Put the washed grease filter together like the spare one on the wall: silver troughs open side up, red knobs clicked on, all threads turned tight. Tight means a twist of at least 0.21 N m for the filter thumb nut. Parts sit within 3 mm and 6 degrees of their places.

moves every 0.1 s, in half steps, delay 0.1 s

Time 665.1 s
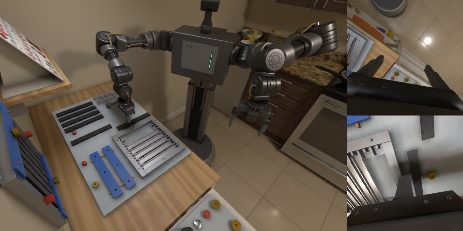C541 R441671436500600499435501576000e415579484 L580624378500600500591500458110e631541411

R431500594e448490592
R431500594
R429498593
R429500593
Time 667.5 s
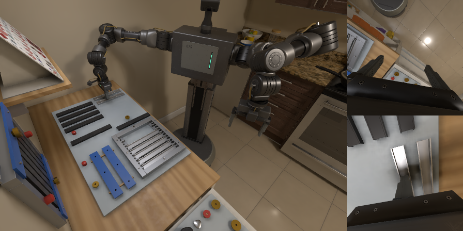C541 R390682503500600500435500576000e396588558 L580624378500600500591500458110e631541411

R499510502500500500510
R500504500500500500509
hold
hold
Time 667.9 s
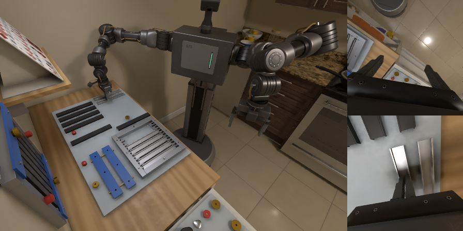C541 R390684503500600500435500576005e395589557 L580624378500600500591500458110e631541411

R500498500
R500482500
R504462497
R512444486
R522440471498500499500e499474488
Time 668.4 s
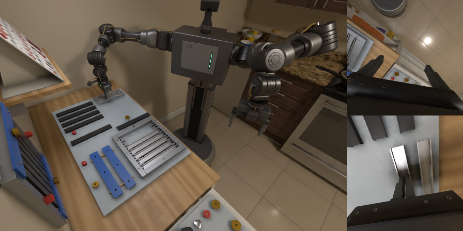C541 R390681503500600500435500576004e396588558 L580624378500600500591500458110e631541411

R539450444
R556464421497500496500
R568482407497500496500
R570492404496500495500
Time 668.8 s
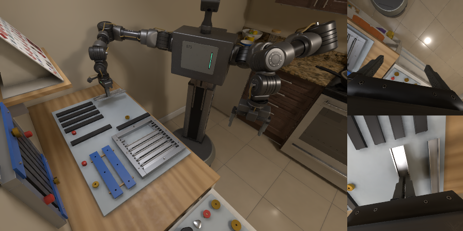C541 R398671493501600498435502576004e395583551 L580624378500600500591500458110e631541411

R573498403496500495500
R572500405496500495500
R572500405496500495500e515486397
R573498403
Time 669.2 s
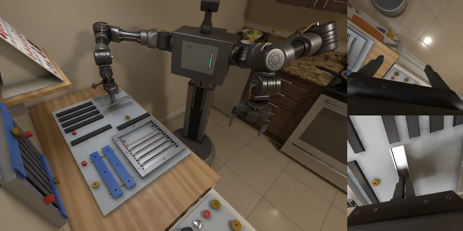C541 R412670474503600496435505576004e396580531 L580624378500600500591500458110e631541411

R573498403495500497500
R573500403495500497500
R569500406496500495500
R569498406496498495500
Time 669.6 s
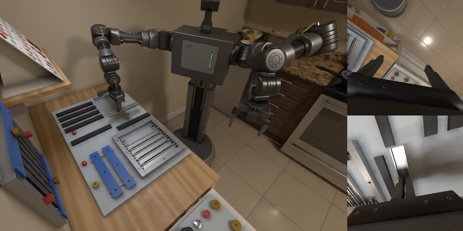C541 R427670454505600493436509576004e401579510 L580625378500600500591500458110e631541411

R570498404496500495500e547496409
R570498404495500497500
R573500403495500497500
R571506407495500497500
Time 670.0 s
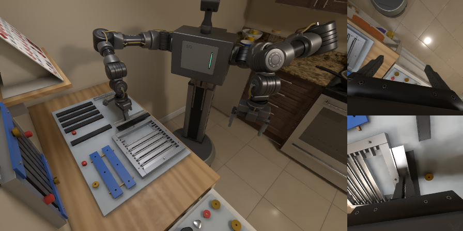C541 R441670434508599491436512576004e410579491 L580625378500600500591500458110e631541411

R564516416495500497500
R551524432
R532530458
R515532481498500499500
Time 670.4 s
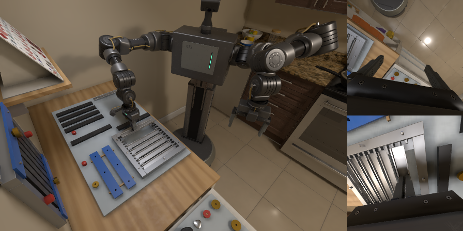C541 R454673417510599488436515575004e421582477 L580625378500600500591500458110e631541411

R503522495
hold
hold
hold
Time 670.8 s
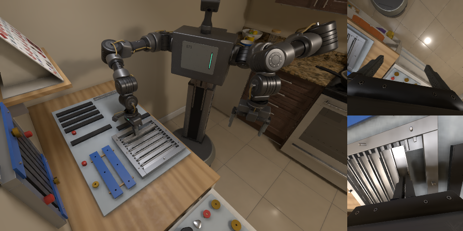C541 R456678414510599488436516575004e424586474 L580624378500600500591500458110e631541411

hold
hold
hold
R499498502
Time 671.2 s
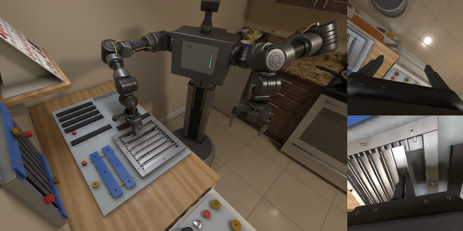C541 R456677414510599488436516575004e424586474 L580625378500600500591500458110e631541411

hold
hold
hold
R499504502
R499508502499500497500
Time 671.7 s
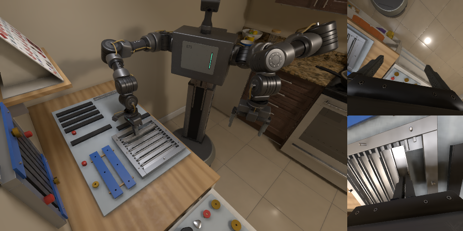C541 R456677415510599488436516575004e423586474 L580624378500600500591500458110e631541411

R498510504
R496508503500500500500
R496508503504500505500
R499512502510500507500
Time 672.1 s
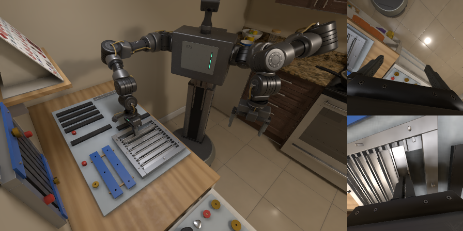C541 R456679415511599487436517575004e423587475 L580624378500600500591500458110e631541411

R502516501514500512500
R500518500516500513500
R500514500514500512500
R500508500510500507500
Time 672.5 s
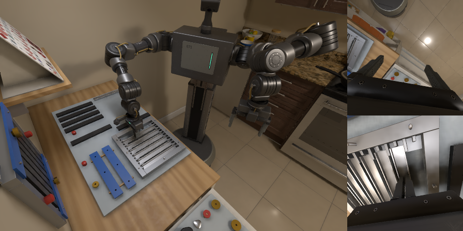C541 R456682415503600497435505576004e429587469 L580625378500600500591500458110e631541411

hold
R502500501502500501500
hold
R500500500
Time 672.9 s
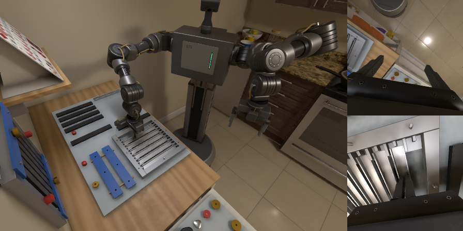C541 R456683415501600500435501576004e433588466 L580624378500600500591500458110e631541411

hold
R500500500500500500495
hold
hold
hold
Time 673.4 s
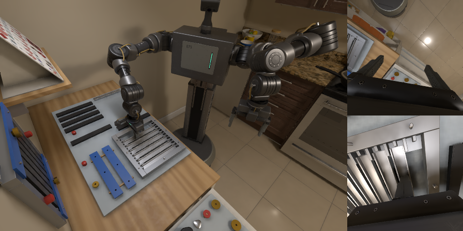C541 R456683415500600500435500576000e434588466 L580624378500600500591500458110e631541411

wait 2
R500490500
R499472502
R493456510
R480448524e473458524
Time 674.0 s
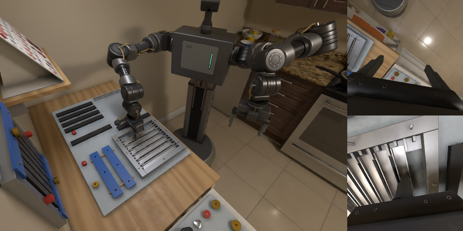C541 R456681415501600500435500576000e433586466 L580625378500600500591500458110e631541411

R465454544e455460541
R443466567e433466564
R428482586
R423492592
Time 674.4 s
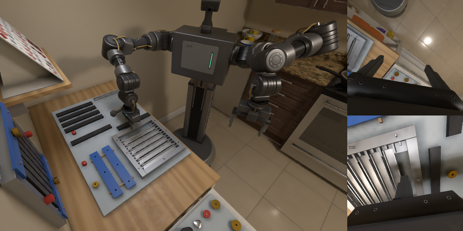C541 R451673421500600500435500576000e425579474 L580625378500600500591500458110e631541411

R424498593
R424500593
R424500595
R424500593
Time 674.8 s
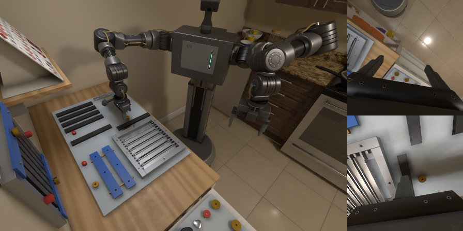C541 R436671439501600500435501576000e410578492 L580624378500600500591500458110e631541411

R424500595e455494603
R424500595
R424500593
R424498593
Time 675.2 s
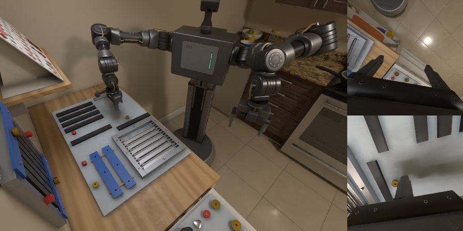C541 R420671458501600500435501576000e400577513 L580625378500600500591500458110e631541411

R424500593
R424500593
R423500592
R424500593e498514597
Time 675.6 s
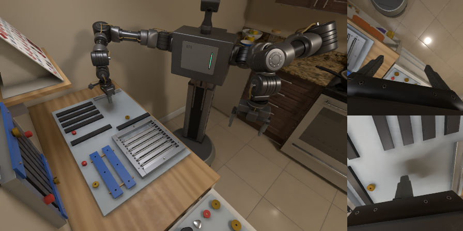C541 R403671479501600500435501576000e395580536 L580624378500600500591500458110e631541411

R424500593e503514590
R424502595e507518588
R427510588
R438518578
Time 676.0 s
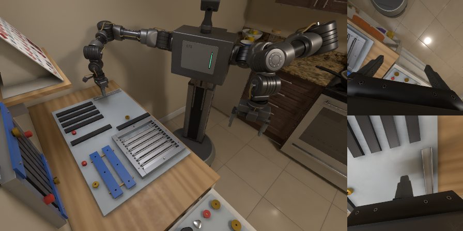C541 R387671498501600500435501576000e395584555 L580625378500600500591500458110e631541411

R454528555
R474532531
R490526510501500503500
R499514502
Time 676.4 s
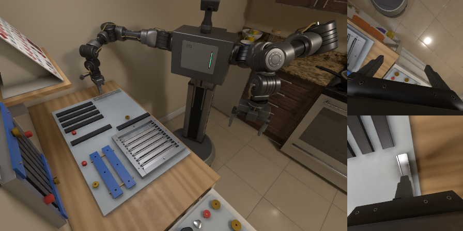C541 R377676511501600500435501576000e397588564 L580624378500600500591500458110e631541411

hold
hold
hold
R500510500
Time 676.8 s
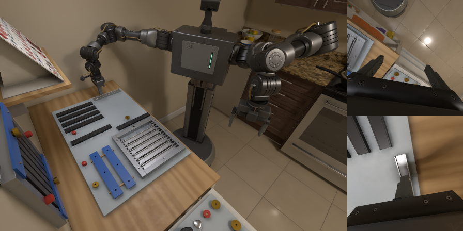C541 R377678511500600500435500576000e397588564 L580624378500600500591500458110e631541411

R500520500
R500528500
R500526500
R500520500
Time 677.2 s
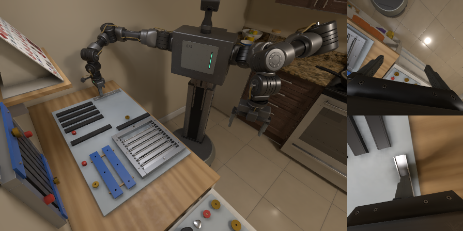C541 R377681511500600500435500576000e397589563 L580624378500600500591500458110e631541411

R500510500500500500510
R500504500500500500509
hold
hold
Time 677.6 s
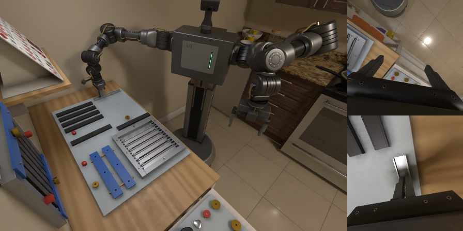C541 R377684511500600500435500576005e396589562 L580624378500600500591500458110e631541411

R500498500
R500482500
R503464499
R510448490
R521442475
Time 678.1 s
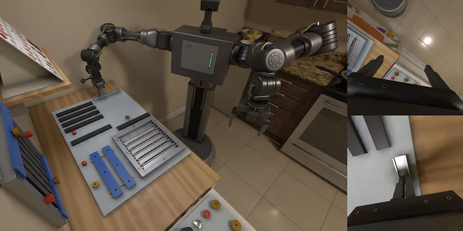C541 R377681511500600500435500576004e397589563 L580624378500600500591500458110e631541411

R537448449
R551462430499500497500
R562478415
R567490409
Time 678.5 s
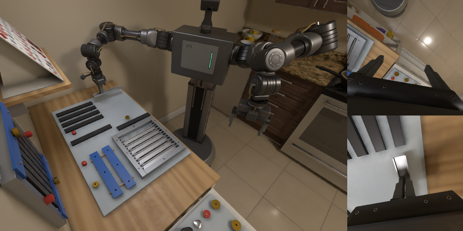C541 R384671502500600500435500576004e396586558 L580624378500600500591500458110e631541411

R568498407
R568500407498500499500
R569500410e503482411
R569498410
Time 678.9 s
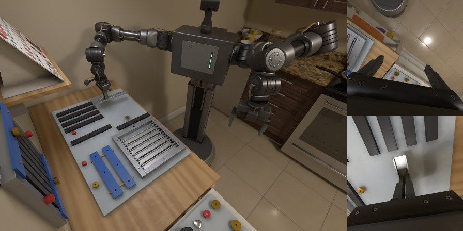C541 R398670483501600499435501576004e395582541 L580624378500600500591500458110e631541411

R570498408498500499500
R567500409
R567500409497500496500
R568498407
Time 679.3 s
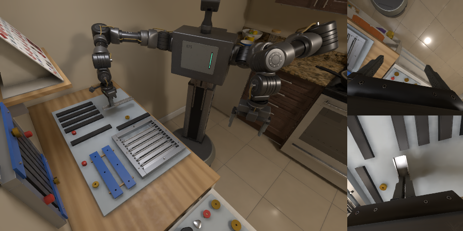C541 R411670465501600499435502576004e397580521 L580624378500600500591500458110e631541411

R567498409e537490402
R568498407
R567498409498498499500
R569500410
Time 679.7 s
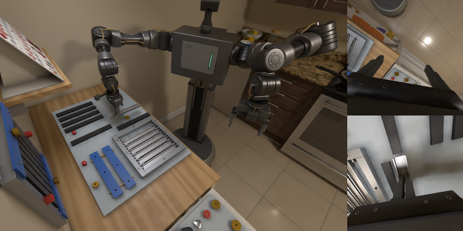C541 R425670446502600498435503576004e405579501 L580624378500600500591500458110e631541411

R569502410498500499500
R565506413498500499500
R559514420
R548522437498500499500
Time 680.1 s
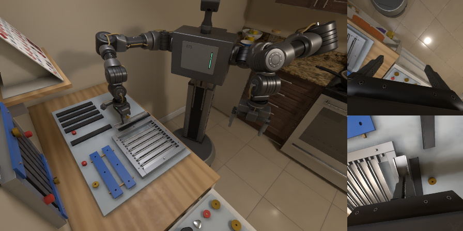C541 R439671428503600497435504576004e416580483 L580624378500600500591500458110e631541411

R530528462
R512530482
R502520496
hold
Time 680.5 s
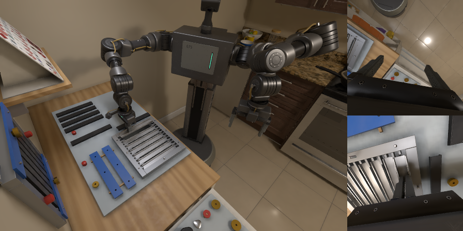C541 R446676419503600497435505576004e423585474 L580625378500600500591500458110e631541411

hold
hold
R500504500
R497510501498500499500
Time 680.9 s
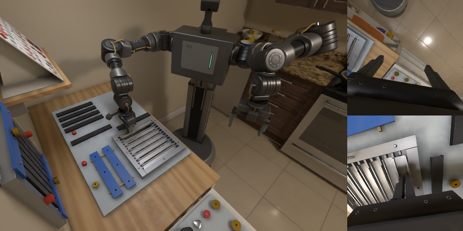C541 R446677419503600496435505576004e424585474 L580624378500600500591500458110e631541411

R496512503
R495508504
R498508504501500503500
R499514502503500504500
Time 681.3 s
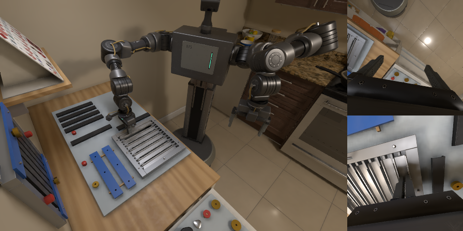C541 R446679419504600496435506576004e423587475 L580624378500600500591500458110e631541411

R499520502504500505500
R500518500505500503500
R502514501505500503500
R500510500
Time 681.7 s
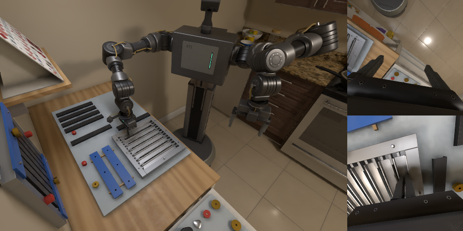C541 R446682419501600498435502576004e425588472 L580625378500600500591500458110e631541411

hold
hold
hold
R500500500500500500495
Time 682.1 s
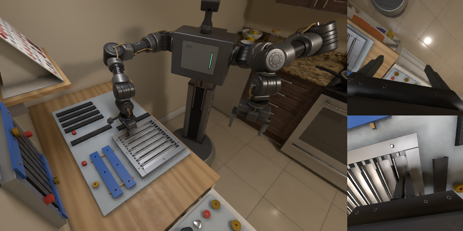C541 R446683419501600499435501576004e426589471 L580624378500600500591500458110e631541411

hold
hold
hold
R500496500
R500482500
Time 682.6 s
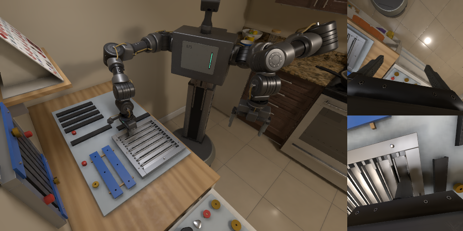C541 R446683419501600499435501576000e426589471 L580624378500600500591500458110e631541411

R501466503500500500540
R503452515500500500540e488460514
R506450535502500501540
R509458564502500501529
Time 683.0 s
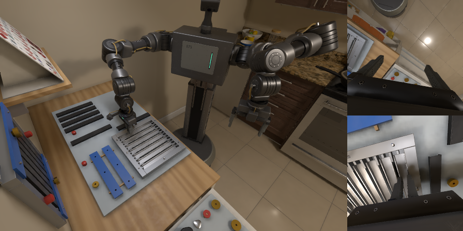C541 R446676420500600499435501576019e425585473 L580625378500600500591500458110e631541411

R513472589e456462551
R515488603e452466558
R516500609
R515514599
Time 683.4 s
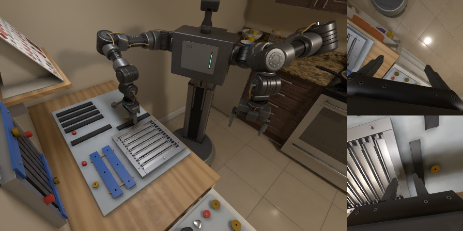C541 R449671438500600499435500576041e417577482 L580624378500600500591500458110e631541411

R513522577
R507532549
R503532524
R501522507
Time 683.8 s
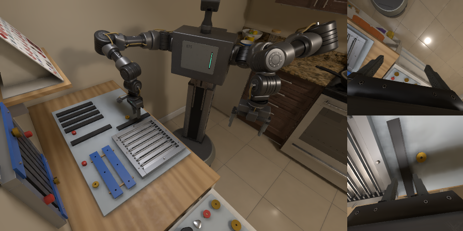C541 R451676452500600500435500576041e411580489 L580624378500600500591500458110e631541411

R502508501500502500500
hold
hold
hold
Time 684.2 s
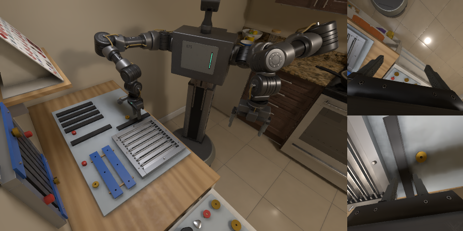C541 R451678453500600500436500576041e411582489 L580624378500600500591500458110e631541411

R500510500
R500522500
R501528503
R501526503
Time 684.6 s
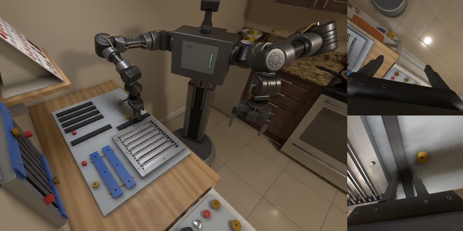C541 R451681453500600500436500576041e411583489 L580624378500600500591500458110e631541411

R500520500
R500512500
R500504500
hold
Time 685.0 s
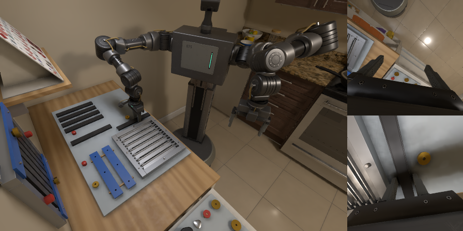C541 R451684453500600500435500576041e411586488 L580624378500600500591500458110e631541411

R500500500500500500479
R500500500
hold
hold
R500496500
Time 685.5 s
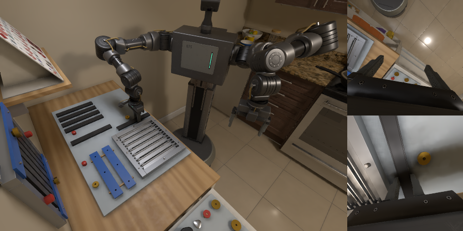C541 R451684453500600500435500576029e411587488 L580624378500600500591500458110e631541411

R500480500
R502460496
R510444485e508456493
R523438469498500499500e519454481
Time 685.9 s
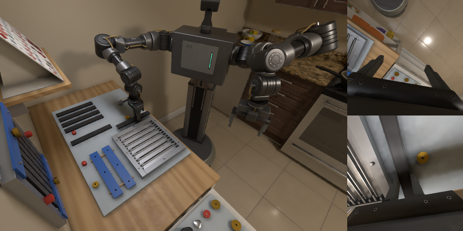C541 R451679452500600500436500576029e411584489 L580624378500600500591500458110e631541411

R540448442497500496500e534462462
R554466420496500495500
R566482404496500495500
R568494400494500494500
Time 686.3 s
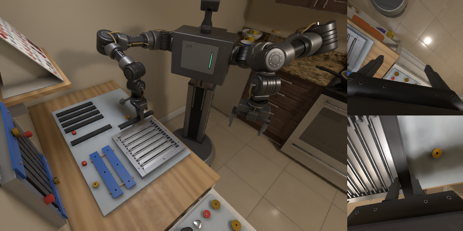C541 R460670440502600498436503576029e417577482 L580624378500600500591500458110e631541411

R568498400495500493500
R568498400494500494500
R570498399494498494500
R570500399494500494500
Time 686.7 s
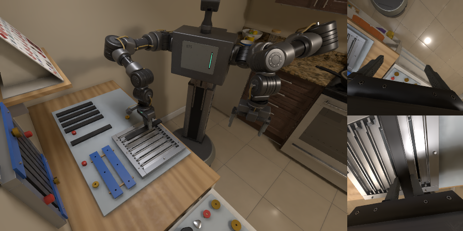C541 R474670419507600495436508576029e431579468 L580624378500600500591500458110e631541411

R568502400492500493500e586512446
R567504402492500493500e587510452
R559510412493500496500
R548518428495500497500
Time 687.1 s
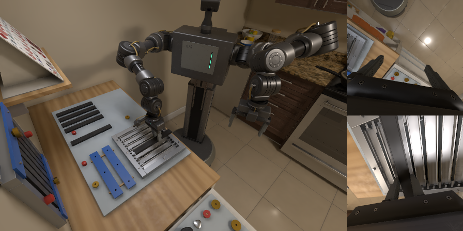C541 R488670399511599491436514575029e449581457 L580624378500600500591500458110e631541411

R532526454496500498500
R513528475
R502520492
hold
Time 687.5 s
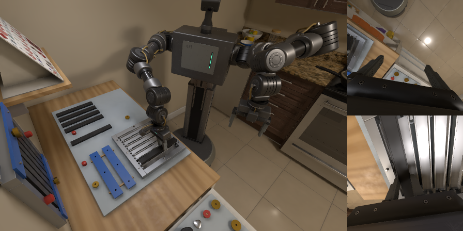C541 R494675391512599490436516575029e461586452 L580625378500600500591500458110e631541411

R499500502
hold
hold
R500504500498500499500
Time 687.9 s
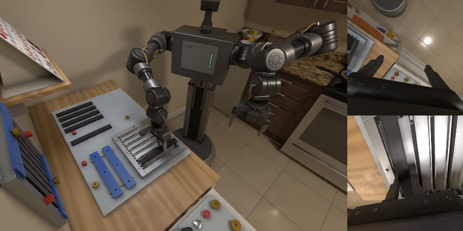C541 R494676391512599489436516575029e462587452 L580624378500600500591500458110e631541411

R500510500
R497510501
R496508498
R496506498498500504500
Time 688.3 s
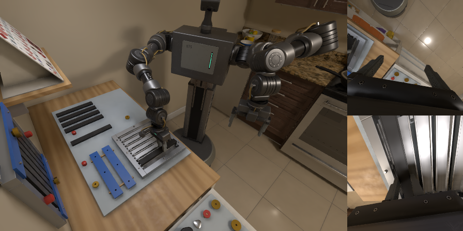C541 R494677391513599489436517575029e461588452 L580624378500600500591500458110e631541411

R498508499495500504500
R498506504
R497506505501500503500
R498508504510500507500
